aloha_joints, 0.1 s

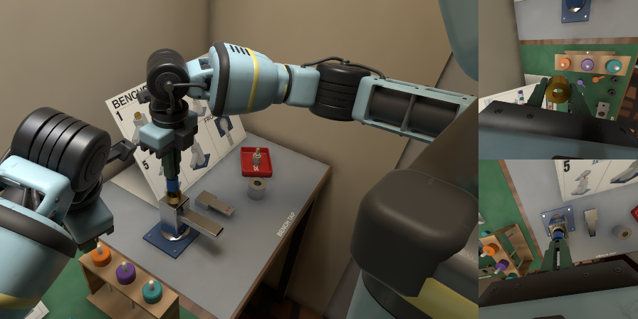R joints 86 6 -78 65 -104 95 44, 522 -12 196, 0 1 -100, 23 -97 -1, 7. L joints 66 41 -52 116 58 -104 150, 455 202 235, 32 -2 -95, -95 -1 -32, 41. Torso joints 519. Base. Camera 79 288 654, 52 -59 -62, -70 -71 9
[1.146, 0.710, -0.908, 2.032, 1.019, -1.815, 2.610, 0.38, 1.507, 0.099, -1.359, 1.133, -1.816, 1.660, 0.776, 0.06, 0.519, 0.000, 0.000, 0.000]

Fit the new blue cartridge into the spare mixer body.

[1.146, 0.709, -0.908, 2.032, 1.019, -1.816, 2.610, 0.28, 1.503, 0.098, -1.361, 1.131, -1.818, 1.657, 0.776, 0.00, 0.519, 0.000, 0.000, 0.000]
